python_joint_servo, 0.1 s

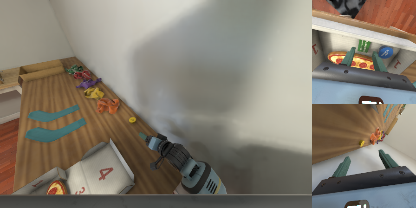R joints 20 12 -44 118 6 -52 63, 419 41 139, 68 59 -44, -15 69 70, 85. L joints 51 116 -102 132 62 -29 -20, 105 486 65, 8 -8 -99, 75 67 1, 51. Torso joints 504. Base. Head 0 41. Camera 115 -1 637, 75 0 -66, 0 -100 0
right.servo_j([0.349, 0.212, -0.775, 2.065, 0.097, -0.913, 1.092])
right.gripper.move(0.085)
left.servo_j([0.885, 2.018, -1.776, 2.309, 1.074, -0.499, -0.346])
left.gripper.move(0.051)
torso.move(0.504)
base.move(0.000, 0.000, 0.000)
head.move(-0.001, 0.720)

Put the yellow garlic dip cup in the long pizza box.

right.servo_j([0.348, 0.213, -0.775, 2.067, 0.097, -0.913, 1.092])
left.servo_j([0.886, 2.018, -1.778, 2.312, 1.069, -0.497, -0.342])
head.move(-0.002, 0.722)
